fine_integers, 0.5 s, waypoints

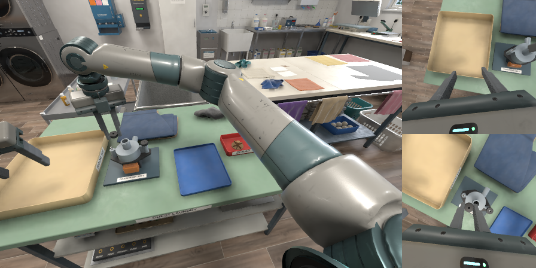R 661 52 197, 11 5 -99, 14 -99 -3, 25. L 592 272 209, 40 3 -91, 6 -100 0, 77. Base. Head -25 40. Camera 133 -35 563, 69 -33 -64, -43 -90 0
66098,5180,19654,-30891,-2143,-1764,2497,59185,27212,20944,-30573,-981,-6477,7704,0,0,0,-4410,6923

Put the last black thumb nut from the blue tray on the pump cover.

68325,8303,15531,-31242,-3917,16,29,59190,27205,20941,-30583,-974,-6477,7704,-8,-10,-4,-4405,6921
